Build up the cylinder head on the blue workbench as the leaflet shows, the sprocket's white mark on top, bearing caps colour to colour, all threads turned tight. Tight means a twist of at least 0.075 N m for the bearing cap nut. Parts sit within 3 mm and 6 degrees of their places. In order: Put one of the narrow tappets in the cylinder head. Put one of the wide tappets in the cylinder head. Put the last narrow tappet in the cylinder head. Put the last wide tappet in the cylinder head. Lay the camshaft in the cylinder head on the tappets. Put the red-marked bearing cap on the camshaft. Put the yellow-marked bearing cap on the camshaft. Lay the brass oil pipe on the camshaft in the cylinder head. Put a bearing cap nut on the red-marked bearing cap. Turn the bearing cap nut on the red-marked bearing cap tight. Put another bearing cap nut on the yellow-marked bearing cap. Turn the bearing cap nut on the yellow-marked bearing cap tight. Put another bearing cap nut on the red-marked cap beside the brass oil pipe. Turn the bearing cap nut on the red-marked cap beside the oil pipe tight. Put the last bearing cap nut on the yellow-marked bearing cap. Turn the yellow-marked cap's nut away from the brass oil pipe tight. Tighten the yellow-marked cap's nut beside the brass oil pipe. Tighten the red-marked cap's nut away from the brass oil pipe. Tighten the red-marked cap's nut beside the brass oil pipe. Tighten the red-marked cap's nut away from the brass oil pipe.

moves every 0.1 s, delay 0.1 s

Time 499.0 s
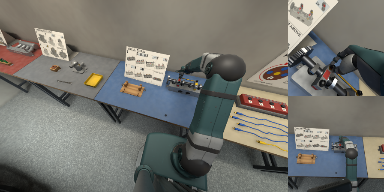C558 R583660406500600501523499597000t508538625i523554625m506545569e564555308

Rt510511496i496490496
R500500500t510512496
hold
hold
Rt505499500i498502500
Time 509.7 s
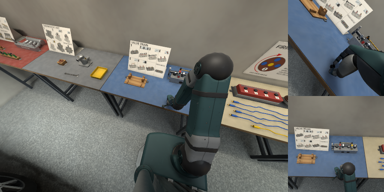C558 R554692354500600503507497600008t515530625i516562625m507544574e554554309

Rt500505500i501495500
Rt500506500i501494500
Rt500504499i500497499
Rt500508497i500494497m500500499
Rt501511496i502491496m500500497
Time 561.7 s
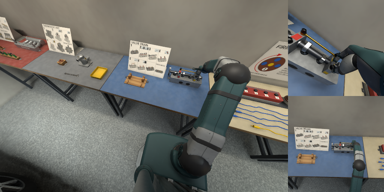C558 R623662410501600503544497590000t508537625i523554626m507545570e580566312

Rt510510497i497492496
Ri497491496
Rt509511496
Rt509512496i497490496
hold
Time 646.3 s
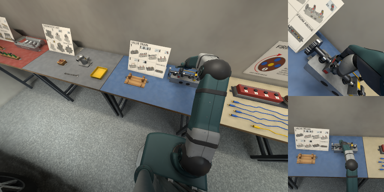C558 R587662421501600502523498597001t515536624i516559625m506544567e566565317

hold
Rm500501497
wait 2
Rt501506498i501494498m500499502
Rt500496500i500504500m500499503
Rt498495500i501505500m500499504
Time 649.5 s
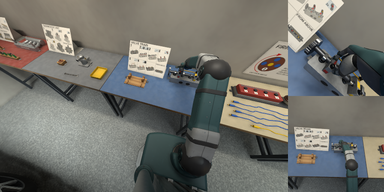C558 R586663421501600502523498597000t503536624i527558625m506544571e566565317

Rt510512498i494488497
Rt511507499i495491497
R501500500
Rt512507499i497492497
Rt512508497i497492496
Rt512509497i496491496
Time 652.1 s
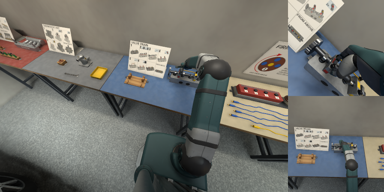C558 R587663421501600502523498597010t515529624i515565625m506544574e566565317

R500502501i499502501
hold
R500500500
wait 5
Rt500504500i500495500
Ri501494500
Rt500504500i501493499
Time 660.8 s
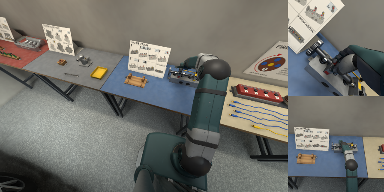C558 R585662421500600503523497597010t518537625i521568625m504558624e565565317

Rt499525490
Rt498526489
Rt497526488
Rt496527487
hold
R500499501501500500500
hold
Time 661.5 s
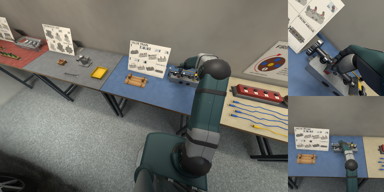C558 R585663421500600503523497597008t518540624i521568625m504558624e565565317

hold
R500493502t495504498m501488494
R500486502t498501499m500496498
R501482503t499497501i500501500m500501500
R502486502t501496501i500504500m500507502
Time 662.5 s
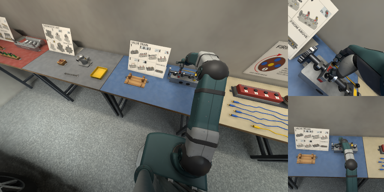C558 R587657429500600504523496597027t516527624i521572625m504566625e566569319

R503508511
R501508504t499500500
R501506501
R500504500
R500503500
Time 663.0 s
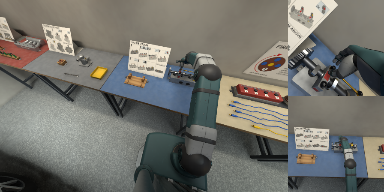C558 R589660434500600504524496597027t515526624i521567625m504568625e567576323

hold
hold
hold
Rt501515499m500491500
Rt502516499m500488497
Rt502516498m500488496
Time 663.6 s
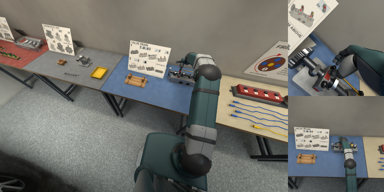C558 R589660434500600504524496597023t515529624i521567625m504566626e567576324

Rt502515497m500488495
Rt501521494m501488495
Rt500523491m501488495
Rt498525490
Rt494521490
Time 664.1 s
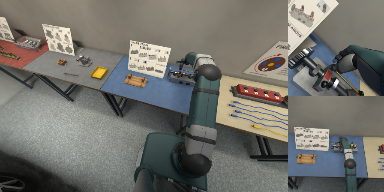C558 R589660434500600504524496597005t521543624i521567625m504557624e567576324

Rt492520490
Rt492517491
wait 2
R501496501t494502499m501491496
R501492501t498501500m500497499
R501490501t500499500i500501500m500501500
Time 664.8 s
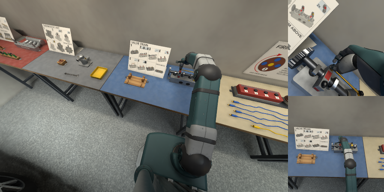C558 R589660434500600504524496597006t520541624i521567625m504557624e567576323

R501490499500501501500t500499499i500504500m500504500
R501496499500503502500t500492500i500507500m500509501
R501500500500504503500t498486501m500509501
R501501500501504503500t497488501i501500500
R501501500501505503500t497492500i500495500
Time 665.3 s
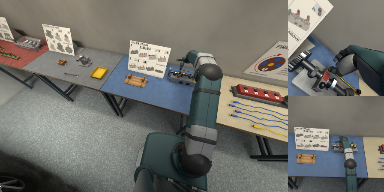C558 R589657434497600504528497596023t519532624i521574625m503565625e567575323

R501503500500504503500t497496500i500494500
R500506500500502502500m501501500
R500506500
R500506499
R500504499
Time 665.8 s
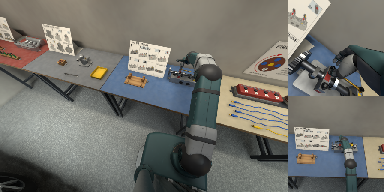C558 R590659434494600505532497595027t515526625i521568625m504568625e568575323

R500503500
hold
hold
hold
Rt501515499m499491500
Rt501516499m500488498
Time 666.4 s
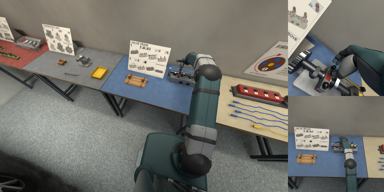C558 R590660434494600505532497595026t515526625i521568625m504568625e568576323

Rt502516498m500488497
Rt502515497m501487495
Rt501520493m501487494
Rt500525490
Rt498525489
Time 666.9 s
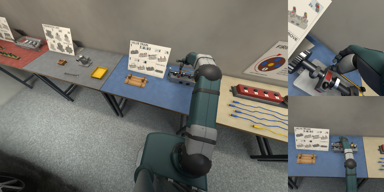C558 R590660434494600505532497595008t520540625i521568625m505558624e568576323

Rt496525489m500487493
Rt493524488
Rt493524489
hold
Rt495484506
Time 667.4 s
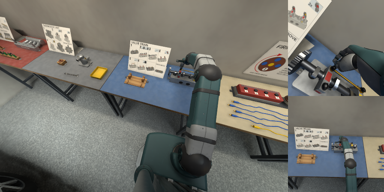C558 R590661434494600506532497595000t516562615i521569626m504553622e567576323

Rt499468509i500495500m500512504
R499496499t500470508i500499500m500518504
R499492498t500472507m500519504
R499494497500501501500t499470505m501507501
R500496499t499482502
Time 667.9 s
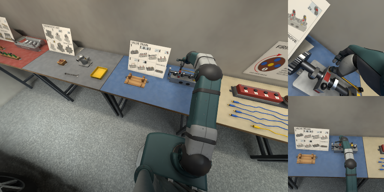C558 R590658435494600506532496595021t516532624i521567626m504570626e568575323

R500497500502503502500t499495500m500497499
R501499499503504503500t500503500
R501500499503505503500t500505500
R501500499504506504500
R501500499504506504500
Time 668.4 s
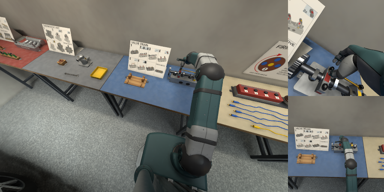C558 R590657434490599511539494592028t515525625i521568626m504568625e567573322

R501500499504506504500
R501500499504506504500
R501500499504506505500
R501500499504506505500
R501500499505506504500
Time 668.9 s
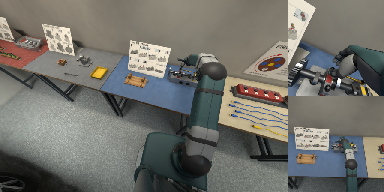C558 R590657434484597519549491586027t515526625i521568626m504568625e568571321

R501500499505505504500
R501501499504505504500
R501504500503504503500
R500507500502502502500
R500508500
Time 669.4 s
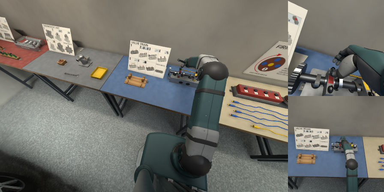C558 R590658434480594528557488581027t515526625i521568626m504568625e568570320

R500506500
R500504500
hold
R500501499
hold
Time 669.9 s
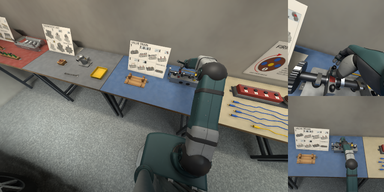C558 R590660434480594528557488581027t515526625i521568626m504568625e568571320

R501500500
hold
Rt501508500m500493500
Rt502517499m500490499
Rt502516498m500489498
Rm501488497
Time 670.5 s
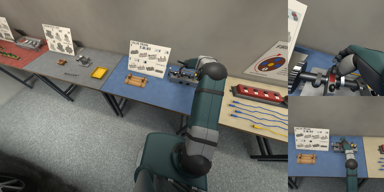C558 R590660434480594528558488581013t516535625i521568626m504560625e568571320

Rt501513497m501490497
Rt501518495m501488496
Rt500522492m501487494
Rt499522492m500486492
Rt498522492
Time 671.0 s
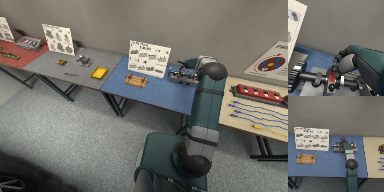C558 R590660434480594528557488581010t518538625i521568626m505557625e568571321

Rt496523491
Rt496522491
hold
R501502500499501501500
hold
hold
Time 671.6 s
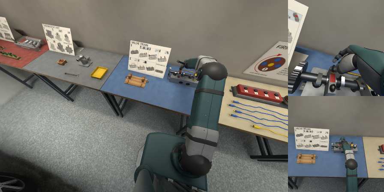C558 R590660434480594528557488581008t516539625i521568626m501557625e568571321

hold
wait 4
R502496500t496504498m503489494
R502491499t498502499m501495498
R502488499500500499500t500499500i500501500m500501500
R500489497499498498500t501499500i500503500m499505501
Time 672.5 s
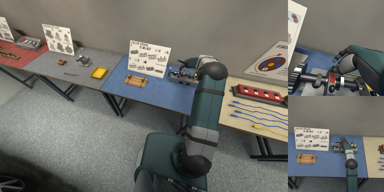C558 R590658434479594528558489581008t515538625i521568626m501554624e568570320

R498496495497496497500t501487500i500509500m499513501
R496499494496494495500i500506500m501511501
R495500491495493494500t499491499i500501500m502507500
R495499489494492493500i500494500m503503501
R495500489494491493500i500493500m502501500
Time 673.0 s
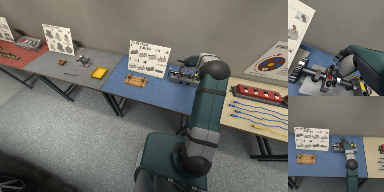C558 R589656431485597520549489587029t516526625i521574626m502567625e567567318

R495500490494491493500
R495499490494491493500m501500500
R494499490494490493500
R494500490494490494500
R495501490495491494500
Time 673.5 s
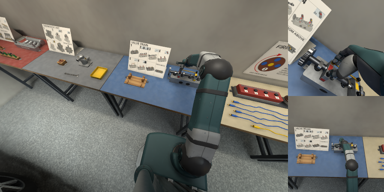C558 R586656425495600508532494595027t515526624i521568626m504568625e566564316

R496509492497494496500
R498516495498496498500
R499516498
R500509500
R500504500
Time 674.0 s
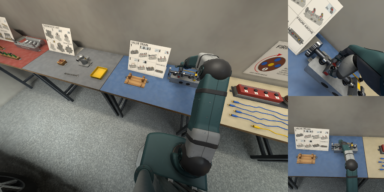C558 R585661421500600503523497597027t515526624i521568626m504568625e565565316

R500503500500500500500
hold
hold
hold
Rt500507500m500493500
Rt501516499m500487496
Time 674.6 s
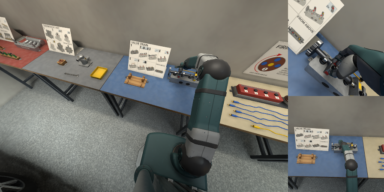C558 R585663422500600503523497597027t515526624i521568626m504568625e565565317

Rt502516499m500487496
Rt502515498m500487495
Rt502521494m501487494
Rt501525491m501486492
Rt500526490
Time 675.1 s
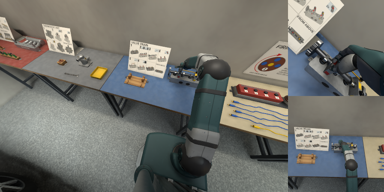C558 R585663421500600503523497597009t519539625i521568626m504557623e565565317

Rt498527488
Rt497528487
Rt497528486
Rt496529485
hold
Rt497529485
R502499502501503502500t497529484m501488494
R502499502502506504500
R502499502503508505500t497530484
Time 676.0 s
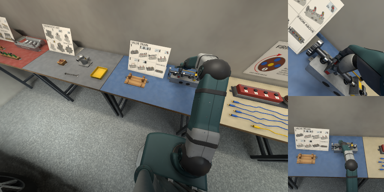C558 R585663421499600503525497597007t517541624i521568626m503559624e565565317

R503499501503508505500t497528483
R503499501503508506500t497528483
R501500499503508506500t499502498
R500499498504508506500t502487508m501492495
R500500498504508506500t502483510m502491494
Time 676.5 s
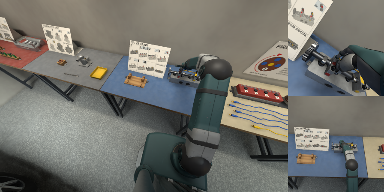C558 R585662422490599509539495592000t515566611i521570626m503554621e566564316

R500500498504508506500t502484508m502490494
R500499497505507506500t501490505
R499500497505507505500t499485506m500490494
R498501496505507506500t497480507
R498502496506508506500t496477507m500490494
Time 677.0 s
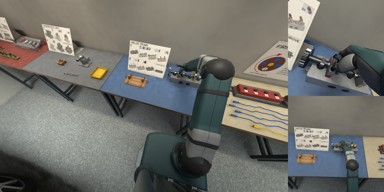C558 R586662422482596520552492585000t519553619i521568626m505553621e566563315

R499503495506507506500t495475507m501490494
R498504495503504504500t494474506m502490494
Rt492474506m503491494
hold
hold
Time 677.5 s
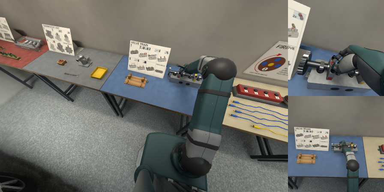C558 R586661422478593530560489579000t519546622i521568626m505548618e566562314

R501498499500500500500t498498498i500497500m501508505
R501492501t502503497m500521511
R500491500499499499500m499523510
R499494500498497498500t501499499m498518507
R500497501497495496500
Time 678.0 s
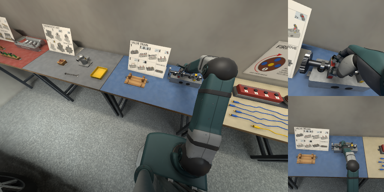C558 R586659421478593529560490580018t514529625i521565626m506559623e566561314

R499499501496494495500m499502501
R498499501495492493500m500499500
R498500501495490492500
R499500501494490492500
R499500501494490492500
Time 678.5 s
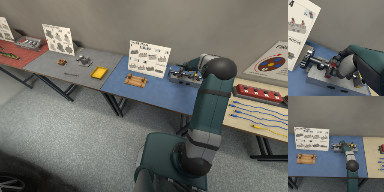C558 R586659421485597519548490587022t515528624i521565626m504566626e566561314

R498499501494489492500
R498499501494489492500
R498499501494489492500
R498500500494489492500
R498500500494489493500
